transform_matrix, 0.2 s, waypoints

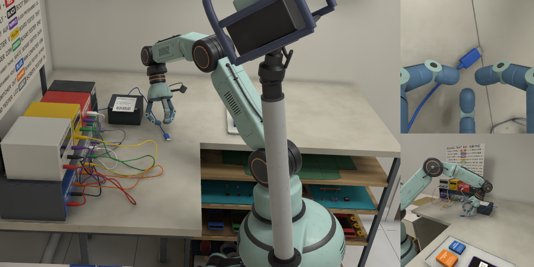R 395 -193 889, -35 42 -84, 39 88 28, 20, tips 0 -18 133, 15 9 132, -15 9 132. Base. Camera -117 1117 1683, 24 -83 -51, -95 -31 6
matrix: -0.853 0.387 -0.350 0.395 0.228 0.880 0.418 -0.193 0.469 0.276 -0.839 0.889; gripper: 0.020; thumb: 0.000 -0.018 0.133; index: 0.015 0.009 0.132; middle: -0.015 0.009 0.132
base: 0.000 0.000 0.000

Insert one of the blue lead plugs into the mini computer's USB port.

matrix: -0.850 0.399 -0.344 0.387 0.240 0.874 0.422 -0.186 0.469 0.276 -0.839 0.869; thumb: 0.000 -0.019 0.132; index: 0.016 0.009 0.132; middle: -0.016 0.009 0.132
